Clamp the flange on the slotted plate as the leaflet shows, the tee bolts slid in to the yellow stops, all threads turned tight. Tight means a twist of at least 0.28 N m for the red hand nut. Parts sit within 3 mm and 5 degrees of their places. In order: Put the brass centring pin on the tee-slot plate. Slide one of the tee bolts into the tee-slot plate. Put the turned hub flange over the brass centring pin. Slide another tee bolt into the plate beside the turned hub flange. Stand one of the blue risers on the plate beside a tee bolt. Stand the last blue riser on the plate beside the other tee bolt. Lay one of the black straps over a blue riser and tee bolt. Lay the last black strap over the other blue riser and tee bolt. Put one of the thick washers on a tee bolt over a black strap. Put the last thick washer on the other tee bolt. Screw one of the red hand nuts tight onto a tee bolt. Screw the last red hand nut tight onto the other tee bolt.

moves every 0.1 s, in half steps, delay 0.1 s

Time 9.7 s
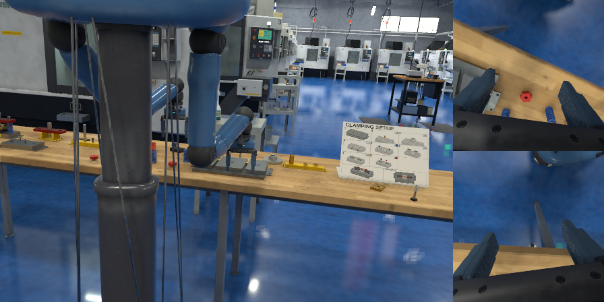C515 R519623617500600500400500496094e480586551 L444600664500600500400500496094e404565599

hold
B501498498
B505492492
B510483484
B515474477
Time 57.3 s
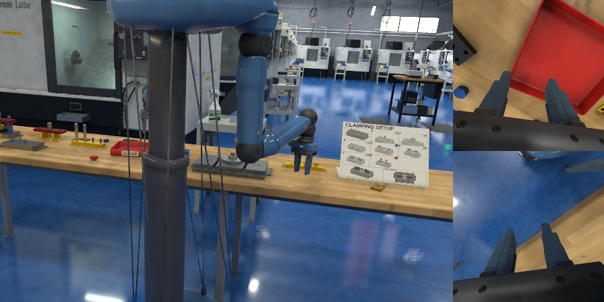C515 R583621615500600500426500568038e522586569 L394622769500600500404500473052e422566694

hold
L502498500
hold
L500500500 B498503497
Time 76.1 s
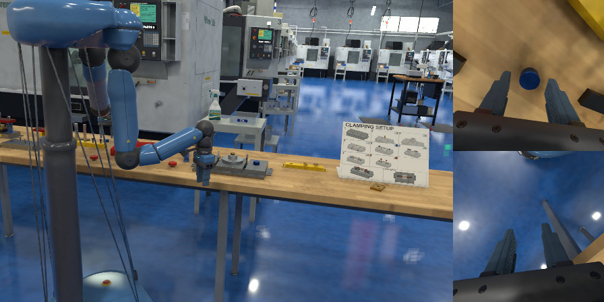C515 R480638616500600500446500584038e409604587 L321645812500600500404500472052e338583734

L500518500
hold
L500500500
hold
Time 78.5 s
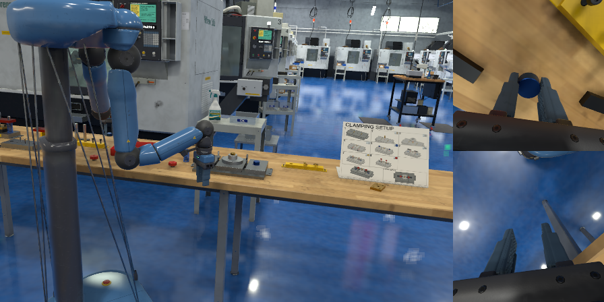C515 R480638616500600500446500584038e409604587 L328636808499600501403500475031e341586730

L570432459504506500500
L578446458514506501500
L584462456518508499500
L590478450514508497500
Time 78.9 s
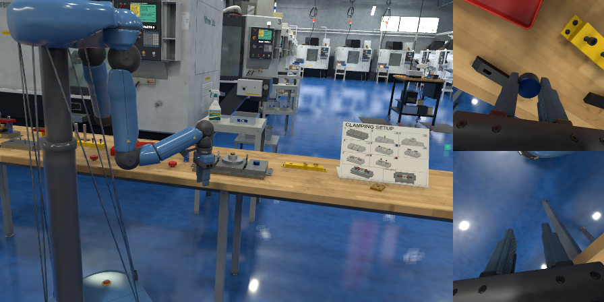C515 R480638616500600500446500584038e409604587 L344623799499600508402501479031e347592721

L594490448510508498500
L594498448510508498500
L594500448508508496500
L594500448508508494500
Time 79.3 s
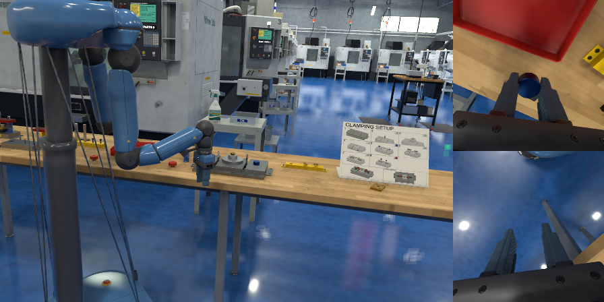C515 R480638616500600500446500584038e409604587 L367621786502598518401505486031e354599705

L594500448506510494500
L594500446502510494500
L594500444498508494500
L594500446498508494500
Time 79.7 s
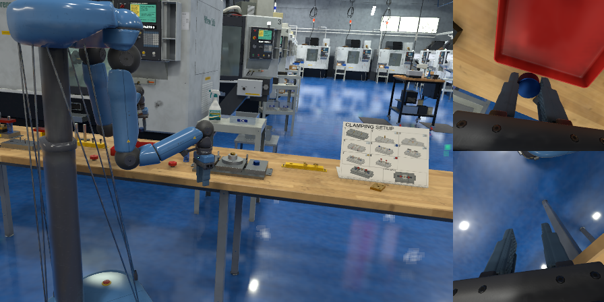C515 R480638616500600500446500584038e409604587 L385621775507598520401508492031e357601698

L594500446498508494500
L594498444496508494500
L594498444496510496500
L594498446498510496500
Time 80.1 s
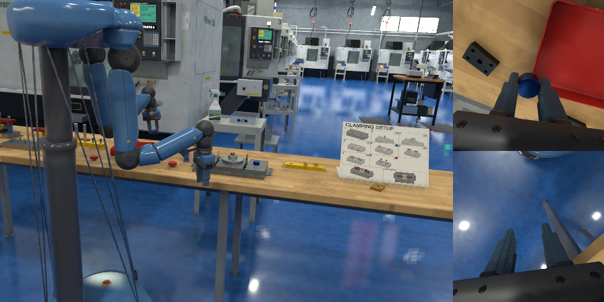C515 R480638616500600500446500584038e409604587 L408620761511598517401512499031e361601694

L594500446498508494500
L594500446496508494500
L592500446494510498500
L592498444492510502500
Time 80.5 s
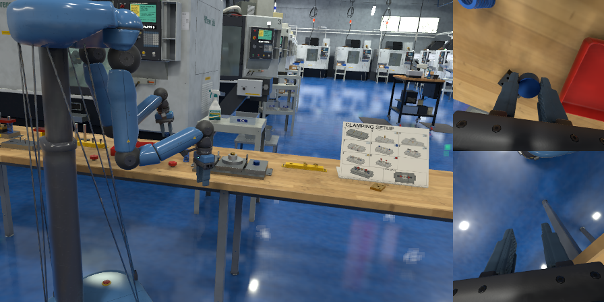C515 R480638616500600500446500584038e409604587 L426620751515598515401514505031e366601693

L592498444492508504500
L592500444492508504500
L592500444492508504500
L590498444492508504500
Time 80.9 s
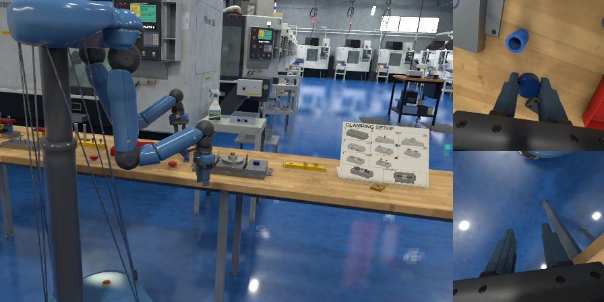C515 R480638616500600500446500584038e409604587 L447621738512599508401511510031e377598695

L588498444492508508500
L588498444493508512500
L588498444493508512500
L590498444494508510500
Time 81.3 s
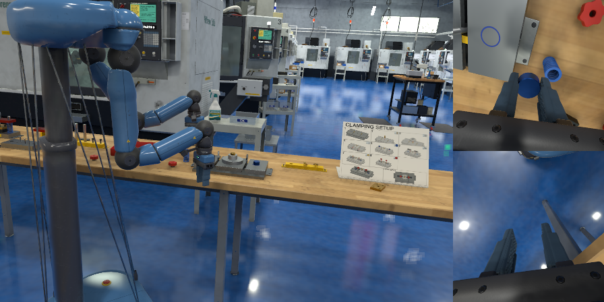C515 R480638616500600500446500584038e409604587 L466620725504600502401504516031e392591696

L578502450498508506500
L560506463500506502500
L535508478500504498500
L514504491
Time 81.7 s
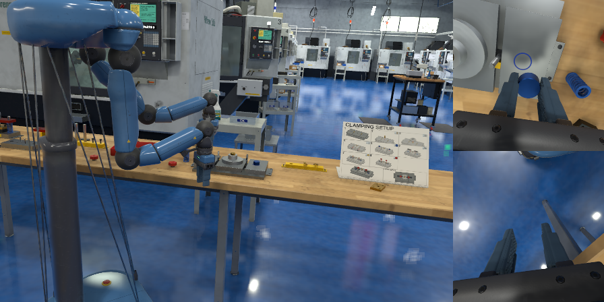C515 R480638615500600500446500584038e409604587 L482622715499600501402499521031e407581694

L502500500
hold
hold
hold
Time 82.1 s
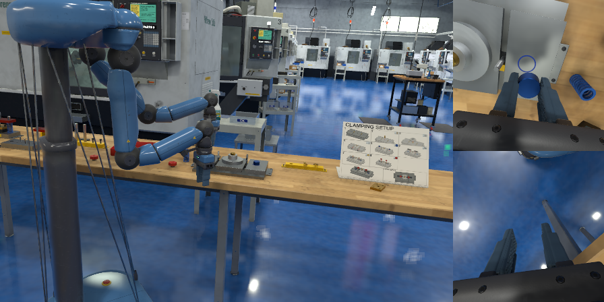C515 R480638616500600500446500584038e409604587 L483622715500600500402500521031e407581694

L502516500
L504536498
L504548498498500502500
L502550500
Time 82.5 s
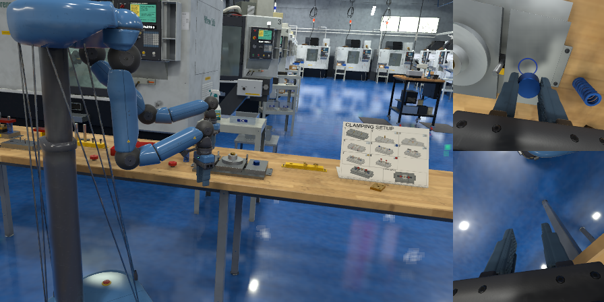C515 R480638616500600500446500584038e409604587 L483627715500600500402500521031e407581693

L500550500
L500546498
L500536498
L500524500
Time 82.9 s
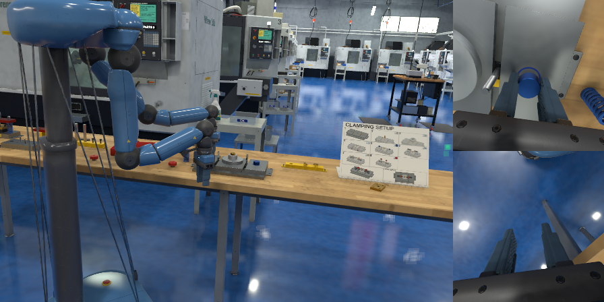C515 R480638616500600500446500584038e409604587 L484638715499600500402499521031e407581693

L498512500
hold
hold
L500502500500500500514
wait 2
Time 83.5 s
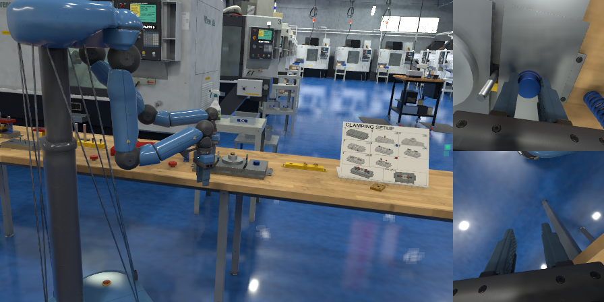C515 R480638616500600500446500584038e409603587 L484640715500600500402500521031e407581693

hold
hold
hold
L498484500
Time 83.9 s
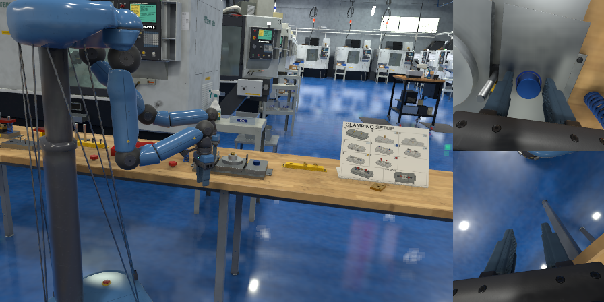C515 R480638616500600500446500584038e409604587 L484641715500600500402500521045e407582693

L498458500
L498440502
L494434504500498500500
L477448519500492500500
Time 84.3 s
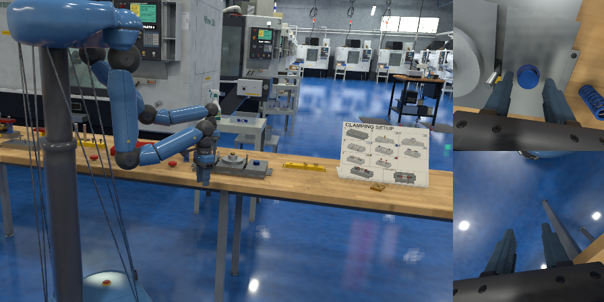C515 R480638616500600500446500584038e409604587 L483633715500600500402500521045e407581693

L454474540500482500500
L432494555500474502500
L419500566500472502500
L413502570500470500500
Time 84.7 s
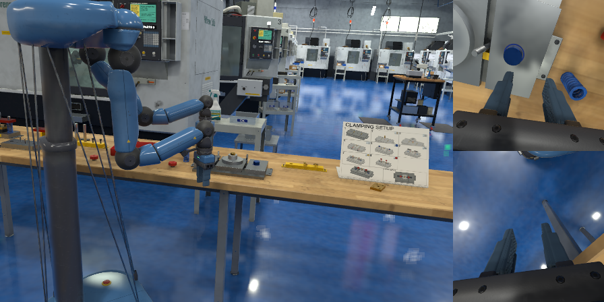C515 R480638615500600500446500584038e409604587 L474626723500600500400500509045e401585696

L415502570500470500500
L415502570502470500500
L417502570504470496500
L417502570506468494500
